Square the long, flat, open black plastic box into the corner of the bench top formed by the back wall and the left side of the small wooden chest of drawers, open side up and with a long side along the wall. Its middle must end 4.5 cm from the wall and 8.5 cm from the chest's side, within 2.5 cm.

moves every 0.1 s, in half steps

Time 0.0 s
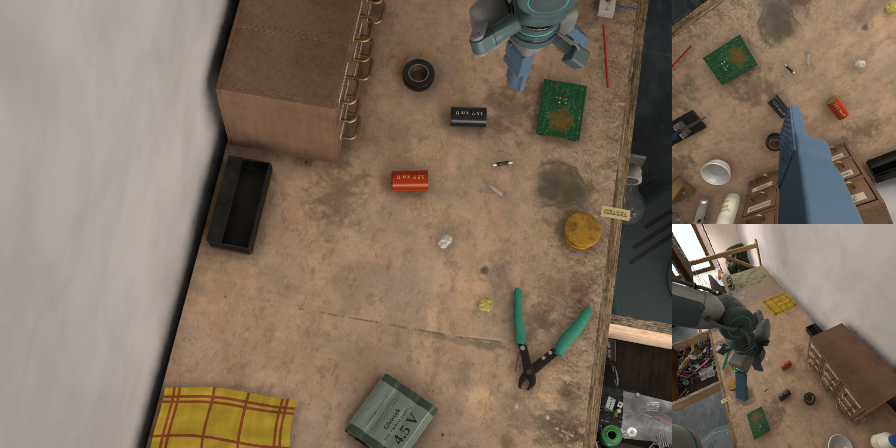C568 R555851445500600500416500445090e627724445

R503498499
R503500499
R503510499e498514499
R503524499e500528500
R504536500e498542499
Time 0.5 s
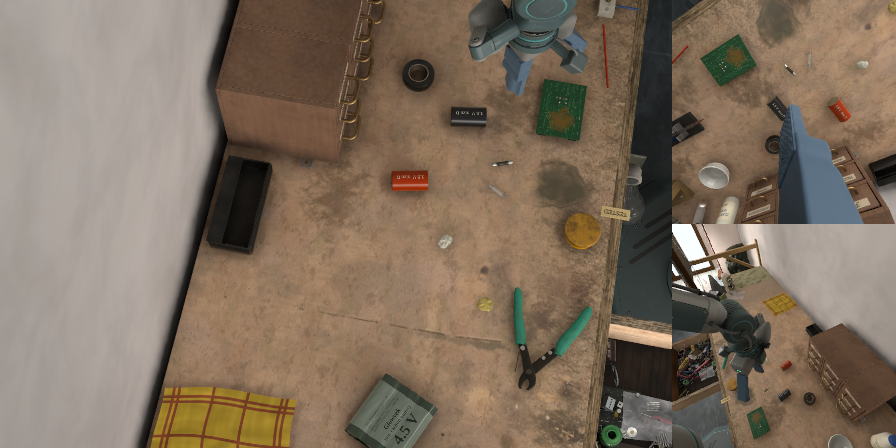C568 R555856445501600500416500445090e627727445

R503544499e496546500
R503552499e491548500
R503548499e494546499
R503540499e497544501
R504538500e500544500
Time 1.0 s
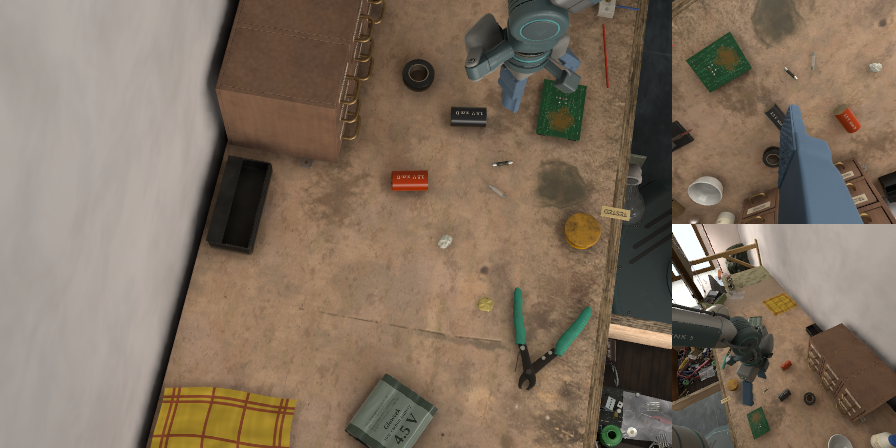C568 R555868445501600500416500445090e626739445

R504538500e500544500
R502540501e497544501
R502538501e497544501
R503540499e497544501
R503542499e498544499
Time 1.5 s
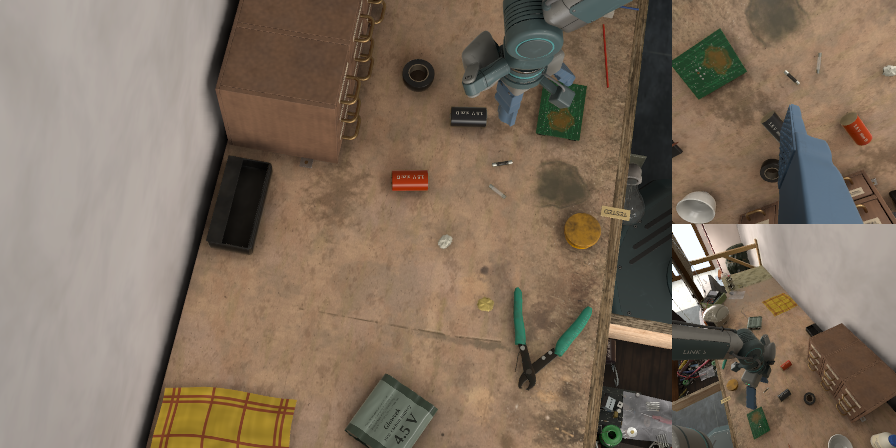C568 R555880445501600500416500445090e626751445

R503540499e498544499
R503538499e498544499
R503536499e500542500
R503530499e503540499
R502518501e504530500
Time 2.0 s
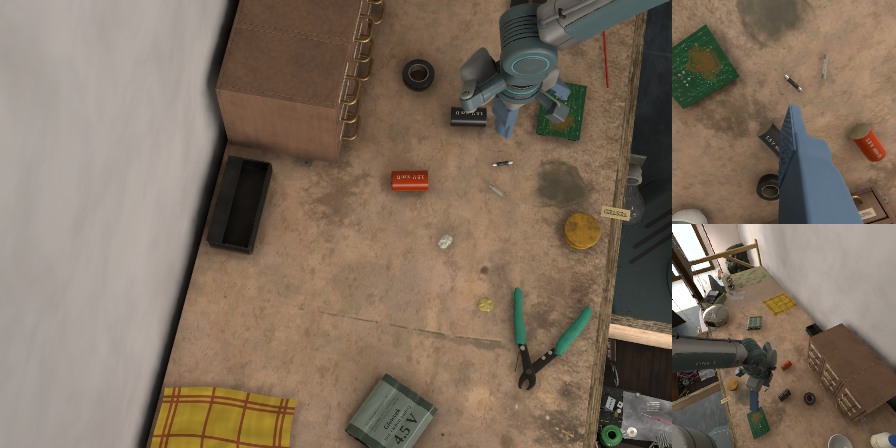C568 R555890445501600500416501445090e627762445

hold
hold
R503498499
hold
hold
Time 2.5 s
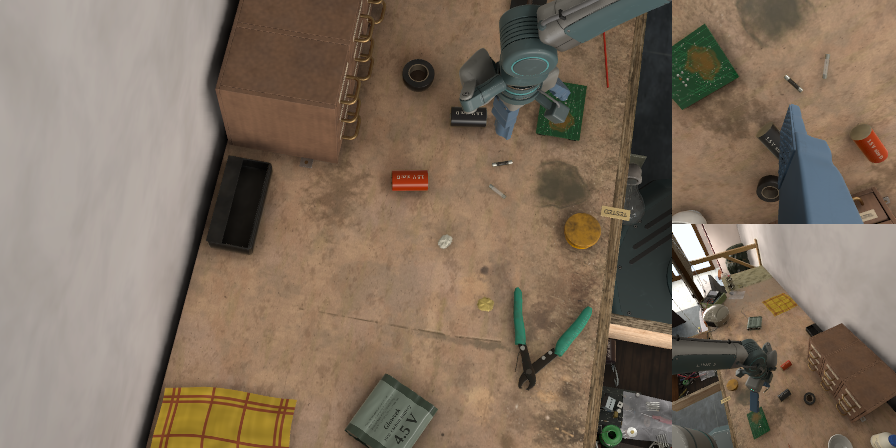C568 R555890445501600500416500445090e627763445

R489496491495498507478
R473492482489494515500
R458490475486490522500
R448488468483488528500
R442488463484486530500
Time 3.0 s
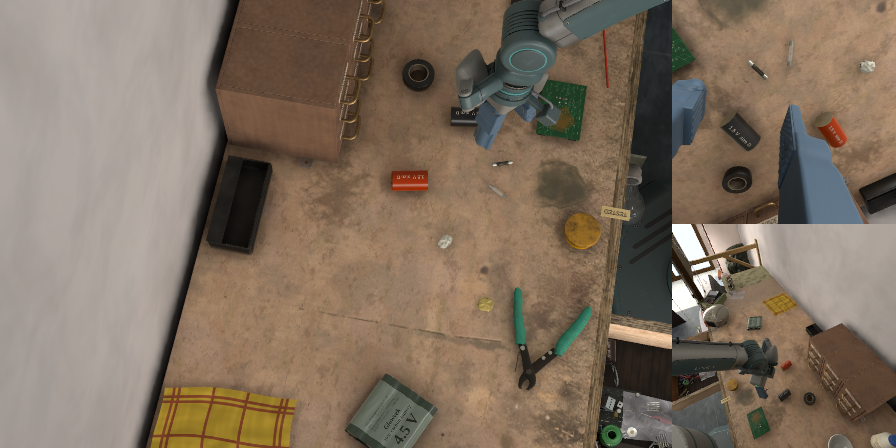C568 R545888439484598489422480440068e628763446

R439486460488486532500
R436486457492486534500
R434486456495486535500
R432486455498486534500
R430486451503486534500
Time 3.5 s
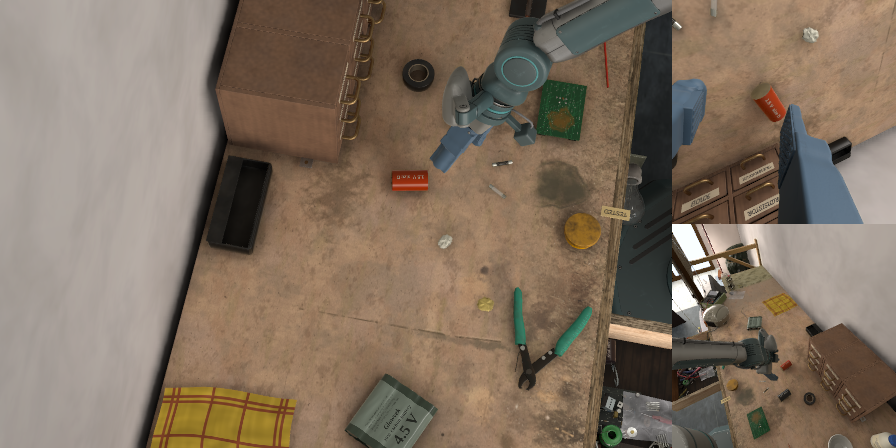C568 R527886428459589480440457432068e626764444

R426486450507488534500
R427488448510488533500
R430490450512490532500
R431490452516492529500
R428492451520494529500
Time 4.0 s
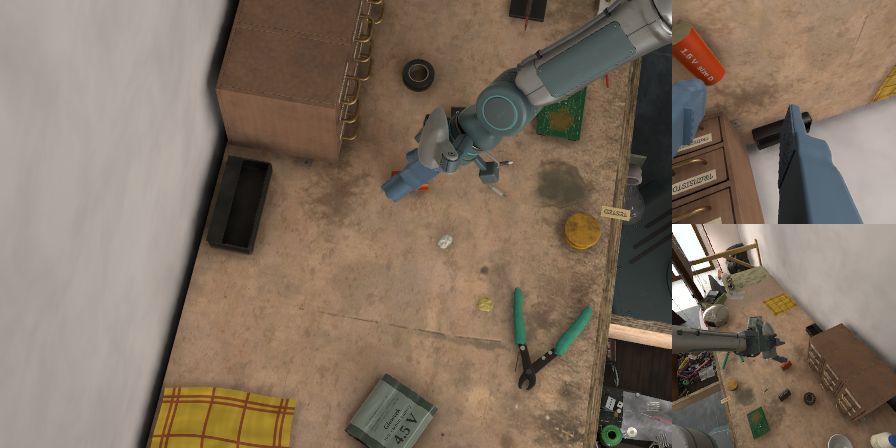C568 R508884416438577485459452422068e619769437

R420492447523496528500
R417496446525498527500
R417496446529500524500
R418500448531504518500
R414504451532506516500
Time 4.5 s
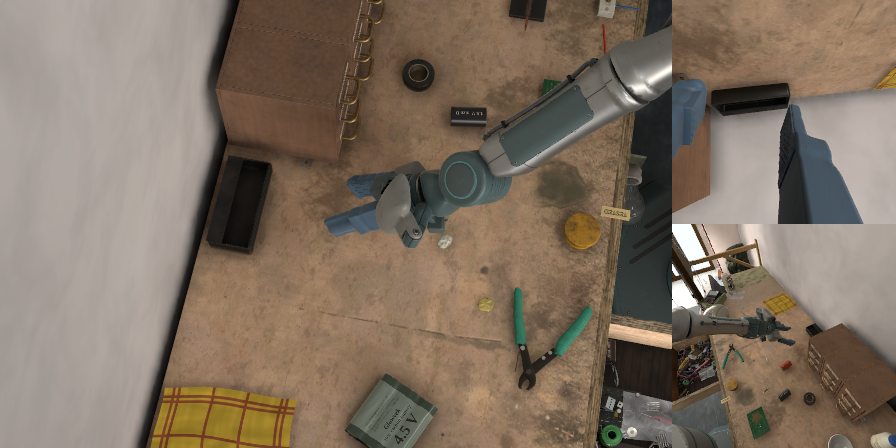C568 R488884404425566501468465412068e608781424

R413512455532510512500
R411516459532514507500
R416522463527516503500
R422526470522516499500
R435528480517516496500
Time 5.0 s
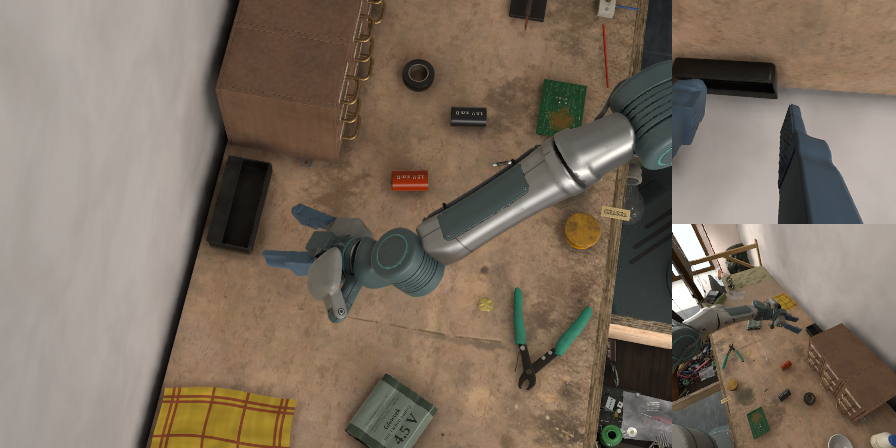C568 R463891394426560529456489411068e593809410

R452526485511512496500
R471518492503508497500
R488504497
hold
hold
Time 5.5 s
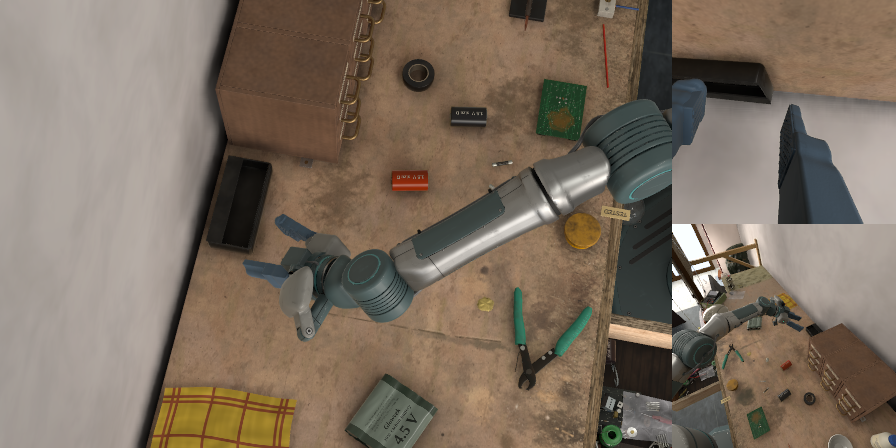C568 R458894392429561534451492413068e588827406

hold
hold
hold
R506496501
hold
hold
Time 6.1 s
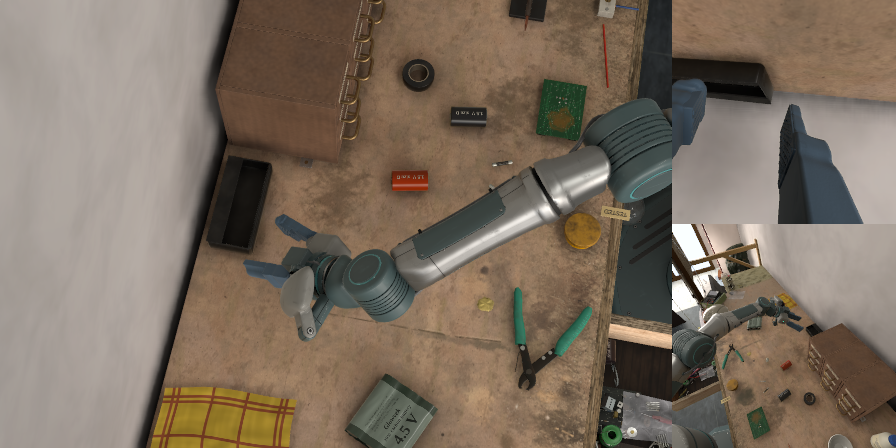C568 R458894393428561534452492413068e588827407

R504496500
hold
R504498502
R499512508500498500500
R493528516501494498500
R483542528500492500500
R477546538500490500500
